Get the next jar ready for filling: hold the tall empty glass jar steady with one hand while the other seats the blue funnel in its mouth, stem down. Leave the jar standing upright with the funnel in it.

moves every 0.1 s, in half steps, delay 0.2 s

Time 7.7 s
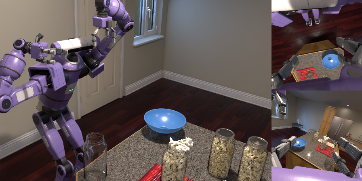C524 R405623642596507473474494404128e330680603 L454619694500600500560500580128e487599760

hold
R503502495 L504504500499494502500
R505508485501500503500 L514512498497486505500e521520502
R512516472503500504500 L526522497496476509500e535532511
R517522462504500504500 L538532496493464514481e543540522
R518530455504500504500 L546538498489456517500e544546538
R517538448504502506500 L552544499488448519469
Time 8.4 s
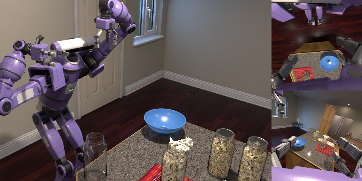C524 R407626637596510474474495404128e330685603 L459623694494600496544507590122e493605763

R518544446504502506500 L555546501489444521500
R518548446504504506500 L557548502488442523471
R517552448504504506500 L562550502487442522500
R516554450504504504500 L561550504487442522470
R513554451504504504500e496562525 L561552504488442523500
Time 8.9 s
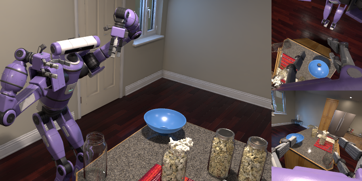C524 R412638622595516473473497404128e332703606 L475637694481595477489521597072e502619780

R513556451504504506500e487556529 L561552504488442523500
R513558451503506504500 L562552506488442523500
R514558454503506504500 L563550507487442522500
R515558456503506504500 L564552505487440522500
R513560455503506504500 L564552505488440523500
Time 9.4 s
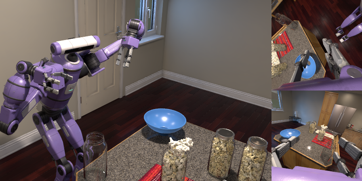C524 R416654609593521470470499405128e332720614 L492651695480587454435523572054e502632800

R512562454503506504500 L563552507488442523500
R513560457503506504500 L565552508487442522500
R514560458501508503500 L565554508487442522500
R514562458502508501500 L565554508486442524500
R514562458502508501500 L568554507486442524500
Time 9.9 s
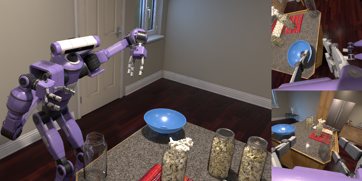C524 R420671597591524466465499406128e333734623 L510666697492576436403509523054e497642816

R514562458502508501500 L568554507487442522500
R514562458502508501500 L568556507488442523500
R516560459500510500500 L568558507487442525500
R517560457500510500500 L569558505486442524500
R519560458500510500500 L569558505486442524500
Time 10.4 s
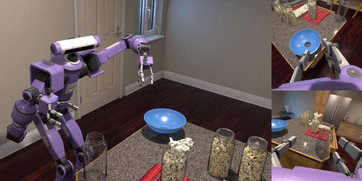C524 R425687585588525459458500409128e335745634 L529681699514568428406485468054e492647823

R519560458500510500500e524534532 L570558504486442524500
R519560458500510500500 L571560502487442522500
R522556460498510499500 L567560500488444523500
R524550461499510497500 L564556498489446521500
R522540464499510497500 L554550496491454518500
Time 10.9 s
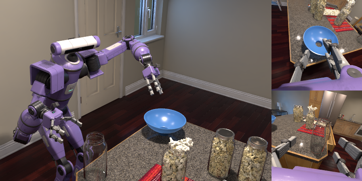C524 R430704573584524452450500413128e341753643 L548698701536565433442459429054e495648820

R520532470498508499500 L546542494491462513500e526498466
R515522479498506499500 L535530493493470510500
R512514486 L522516491496480507500
R506508492 L512512495500490504500
R501502498500502500500 L505502498500496500500
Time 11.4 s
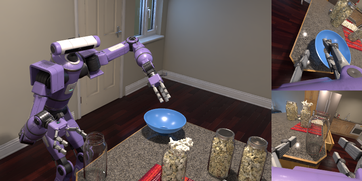C524 R436712566581523446445500416128e346757646 L559708699548566442474448419054e501649813

hold
hold
R504500497 L499502497
R517508488 L504514488
R533520479 L508528479
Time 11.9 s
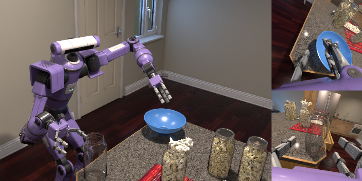C524 R436712566581523446444500417128e347757646 L559708699549566443475447418054e502649812

R553530466 L513542471
R564532456501500498500 L514550462
R571532453 L513554460
R571530453e561496477 L512552459e529514452
R560522461e555496479 L510544467e523512458
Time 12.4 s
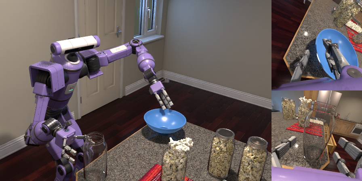C524 R451720556581522446445500417128e358757642 L562720691549566443476448418054e509652802

R547516470e542494483 L508534475500500500485
R529508479 L504524484
R518504487 L503514490
L502506496
R501500498
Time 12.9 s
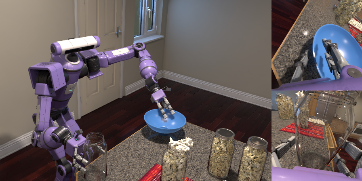C524 R462724548581522446445500417128e368755637 L565729684549566443476448418038e513655794

hold
R500500500502500501476 L498500499500500500462
hold
R500500500500500500500
hold
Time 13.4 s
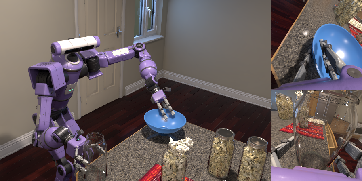C524 R463724548581523446445501417128e368755637 L564729684549566443476448418014e513655794

hold
hold
hold
hold
hold
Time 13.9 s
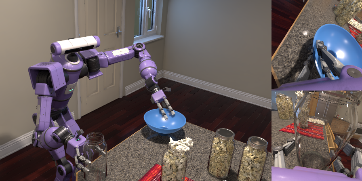C524 R463724548581523446445501417112e368755637 L564729684549566443476447419011e513655794

hold
L496486496
L490468488500500500500
L483448476
L476436468499502502500
L466428456499504502500e499472484
L458424445498504499500e502468470
L452428440498504499500
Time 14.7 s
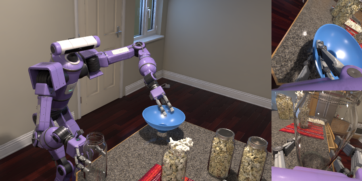C524 R463724548581523446445501417112e368755637 L560717678548566442475447419011e513650792

L449432436499504502500
L446440433499506502500
L446442430e505474446
L444446429498504499500e503472441
L442446428498506499500e500472437
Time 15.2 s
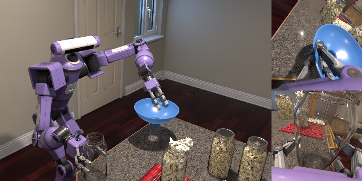C524 R463724548581523446445501417112e368755637 L546699661545566441472447420011e514643779

L443450427497506501500e497472434
L443452427497504501500
L441454426497504501500
L439456425497506501500
L438460427e482472424
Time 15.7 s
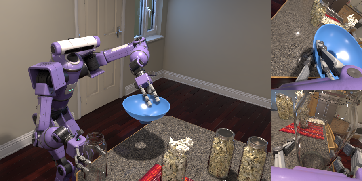C524 R463724548581523446445501417112e368755637 L531685641543566438469447421011e514636760

L438462424498504499500
L436464423498506499500
L438466424
L438468424497504501500e466480420
L437470421497506501500
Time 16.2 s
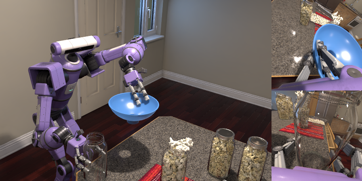C524 R463724548581523446445501417112e368755637 L514674620541566437465447423011e508630739

L435472420498506499500
L434474422498506499500
L435476420e449490423
L435482420497504501500
L433488419497506501500
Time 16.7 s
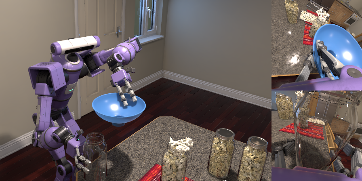C524 R463724548581523446445501417112e368755637 L496667598538566435462447424011e496627717

L437494421
L444500429498504499500
L451506442
L466510461496502500500
L479510474
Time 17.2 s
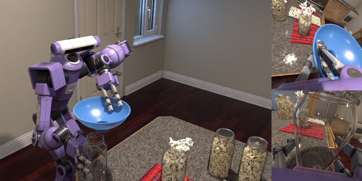C524 R463724548581523446445501417112e368755637 L479665577535566434459447425011e481630697

L493506487
hold
L502500501
hold
hold
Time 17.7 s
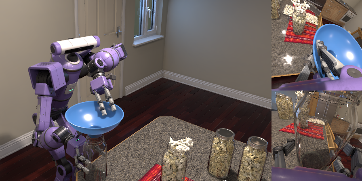C524 R463724548581523446445501417112e368755637 L475667572535565433459446426011e478631694

hold
L500502500
L500506500
L500510500
L498512499501500503500
L498510499
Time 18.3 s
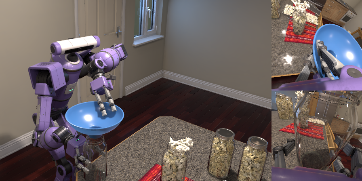C524 R463724548581523446445501417112e368755637 L475668572535565433459446426011e479632694

L500510500
L500510500498500499500
L500510500
L500510500e500498500
L500512500e498496499
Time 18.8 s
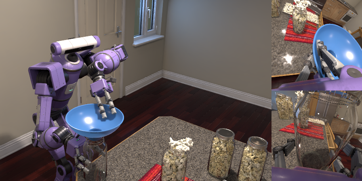C524 R463724548581523446445501417112e368755637 L475671572535566433459446426011e479633694

L498510499e501502498
L500510500e502504496
L500512500
L500512500
L500510500
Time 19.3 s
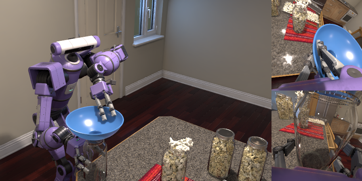C524 R463724548581523446445501417112e368755637 L475675572535566433459446426011e479633694

L500510500
L500508500
hold
hold
hold
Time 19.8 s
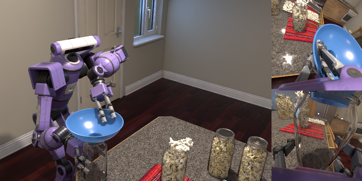C524 R463724548581523446445501417112e368755637 L475677572535566433459446426011e480634694

L501500498500500500540
L501500498500500500540
L500502500500500500540
L500502500500500500540
L500500500500500500538
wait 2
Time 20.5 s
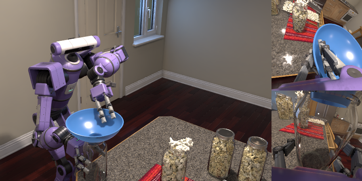C524 R463724548581523446445501417112e368755637 L475677572535566433459447426040e480634694

hold
L500494504
L499480515
R500500500500500500516 L497462528
L496446543
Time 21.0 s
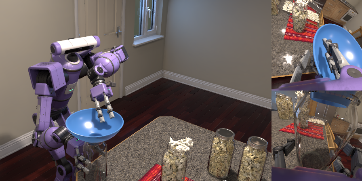C524 R463724548581523446445501417112e368755637 L475676573535566433459447426053e481633695

L496434552
R500500500 L496430556
L495432560502500501536
L491440567
R496498503 L488450572500500500540e514458556
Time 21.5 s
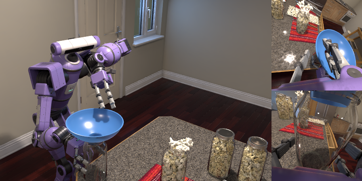C524 R463724548581523446445501417128e368755637 L474659586535565433459446426053e485622707

R487496509 L486464576500500500540
R467490521 L486476576502498501540
R445484537 L486482572502498501540
R428480549 L486488564502500501533
R419476555 L487490556
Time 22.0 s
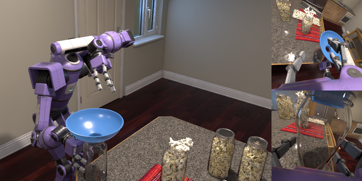C524 R457722552581522446444501417128e362757640 L470649606535565433459446426105e490614723

R415476558e434508538 L490494546
R419478555 L490498538e513506518
R432482546 L493500528e516514508
R450486533 L497502519
R471492521 L499502511
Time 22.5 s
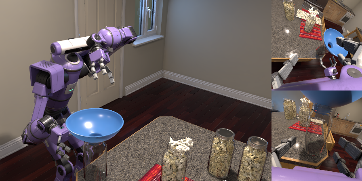C524 R435716566581522446444500417128e345758650 L467646620535565433459446427128e494614730

R488498510
hold
hold
hold
hold
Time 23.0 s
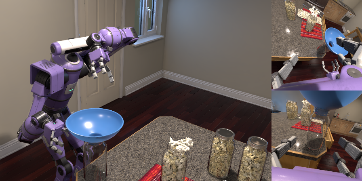C524 R429715570581523446445501417128e341758652 L467647622535566433459446426128e495614731

hold
hold
hold
hold
hold
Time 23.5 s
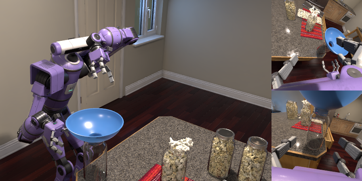C524 R430715570581523446445501417128e341758652 L467647622535566433459446426128e495614731

hold
hold
hold
hold
hold
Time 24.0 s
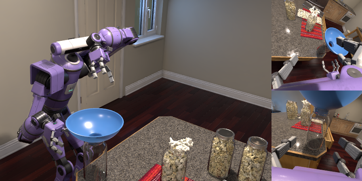C524 R430715570581523446445501417128e341758652 L467647622535566433459446426128e495614731

done
